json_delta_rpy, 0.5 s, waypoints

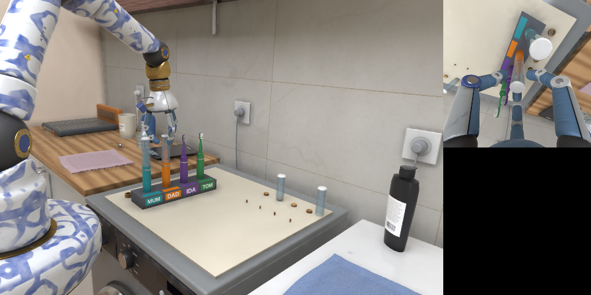R 522 196 197, 9 -2 -100, 16 99 -1, 35, tips 0 -26 146, 22 14 146, -22 13 146. Base. Camera -27 -634 441, 66 70 -26, 73 -68 3

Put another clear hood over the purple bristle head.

{"arm": {"position": {"x": 0.3, "y": -0.3, "z": 13.8}, "grip": 0.29, "thumb": {"thumb_x": 0.0, "thumb_y": -2.5, "thumb_z": 0.7}, "index": {"index_x": 2.1, "index_y": 0.4, "index_z": 0.6}, "middle": {"middle_x": -4.1, "middle_y": 2.0, "middle_z": 0.1}}, "base": {"forward": 0.1, "left": 0.1, "turn_left": 0.0}}
